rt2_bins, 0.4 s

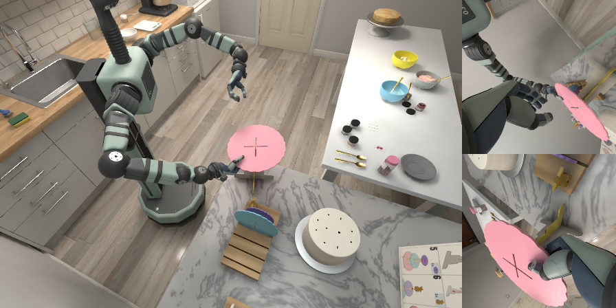R 546 -371 243, 75 60 26, 29 5 -96, 0, tips 13 32 104, 18 43 106, 3 42 104, -10 41 102. L 556 -113 358, 45 -81 -38, 90 40 19, 19, tips 13 -23 105, 18 -55 105, 4 -55 105, -11 -56 102. Base. Camera 502 -957 1024, 0 62 -79, 100 -4 -3

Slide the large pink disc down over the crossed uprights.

0 130 129 122 136 126 128 255 128 128 128 128 128 128 128 128 128 128 128 128 128 128 128 128 128 128 192 128 128 128 128 128 128 128 128 128 128 128 128 128 128 128
